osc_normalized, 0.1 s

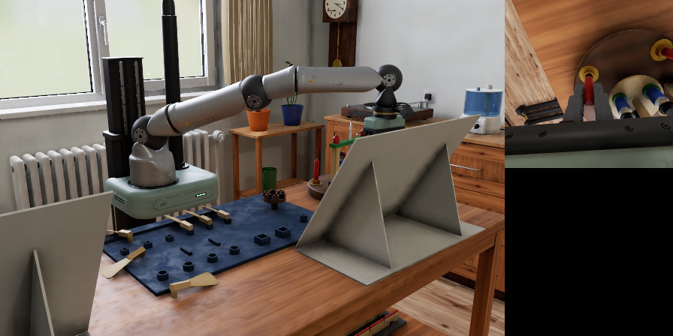R 619 418 101, 0 1 -100, -18 -98 0, 13. Base. Camera 1387 -678 431, -75 61 -26, 63 77 -1

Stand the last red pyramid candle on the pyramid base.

[0.000, 0.000, -0.008, 0.000, 0.000, 0.000, 1.00, 0.000, 0.000, 0.000]
